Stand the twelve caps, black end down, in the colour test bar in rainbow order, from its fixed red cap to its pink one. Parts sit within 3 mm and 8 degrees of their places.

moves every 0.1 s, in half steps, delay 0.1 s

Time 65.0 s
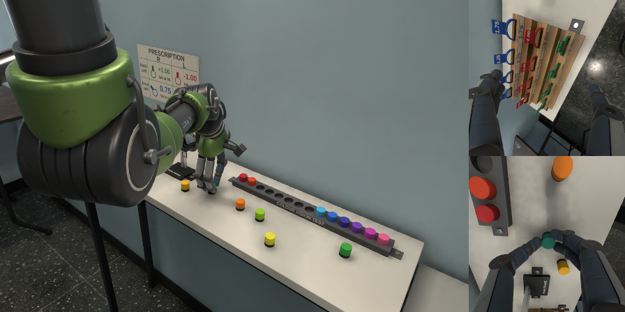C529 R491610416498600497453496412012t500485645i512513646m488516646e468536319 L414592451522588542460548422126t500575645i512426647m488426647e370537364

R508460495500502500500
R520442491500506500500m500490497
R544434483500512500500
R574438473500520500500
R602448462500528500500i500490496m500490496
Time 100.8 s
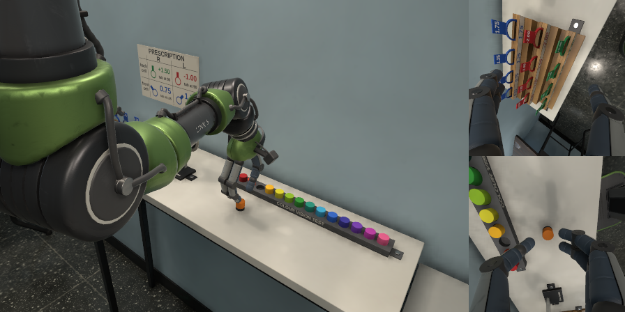C529 R509604400498600497431496428036t500473646i512526646m488526647e466537310 L414592451522588542460548422126t500575645i512426647m488426647e370537364

hold
R499512497t500505500i500496500m500496500
R499524497502498501500t500506500m500495500
R501530498t500506500i500496500m500495500
R501528498t500506500i500496500m500495500
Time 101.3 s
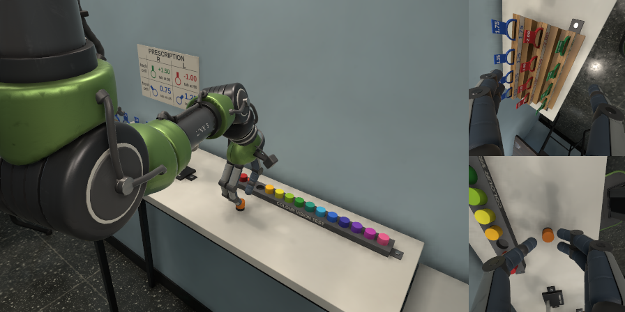C529 R509607400497600497431496427027t500478646i512523646m488522647e466537310 L414592451522588543460548422126t500575645i512426647m488426647e370537364

R500520500t500506500i500496500m500495500
R498514499t500506500i500496500m500495500
R498506499501500498500t500506500i500496500m500495500
Rt500506500i500496500m500495500
Rt500506500i500496500m500495500
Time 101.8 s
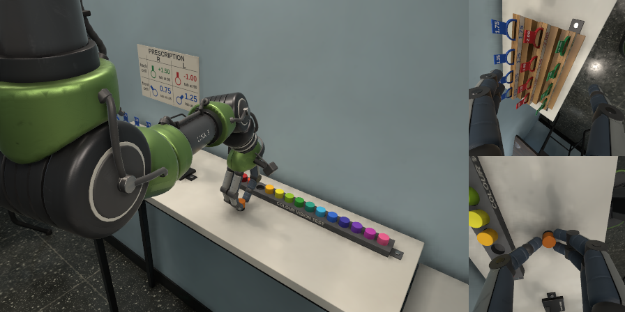C529 R509610401497600498432497427014t500485646i512518646m488516647e466537310 L414592451522588542460548422126t500575645i512426647m488426647e370537364

R499500497t500500499i500495500m500500499
Rt500505498i500498500m500496499
Rt500509496i500495498m500493497
Rt500513495i500493497m500490497
R499496497t500510496i500494497m500492497
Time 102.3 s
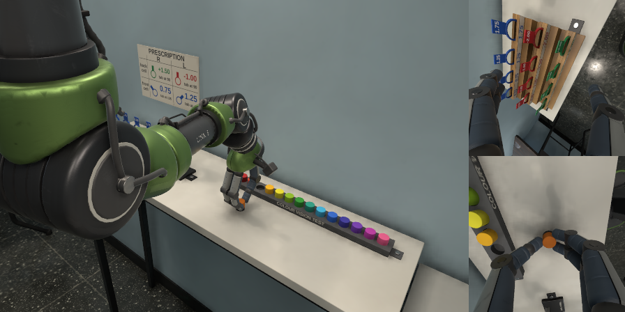C529 R509610400498600498432497427011t500487646i512516647m488515647e466537310 L414592451522588542460548422126t500575645i512426647m488426647e370537364

R498482499
R502462501
R510436511500498500500
R518418523500496500500
R534416547500494500500
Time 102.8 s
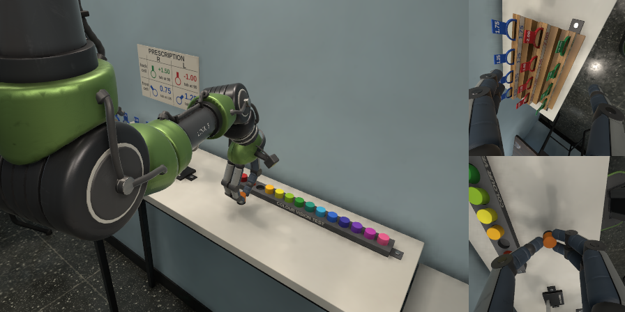C529 R510604401498600498432497427011t500487645i512516646m488515647e466537310 L414592451522588543460548422126t500575645i512426647m488426647e370537364

R548430566500492500500
R555462575500490500500
R554496572500490500500
R541530554500492500500
R528550534
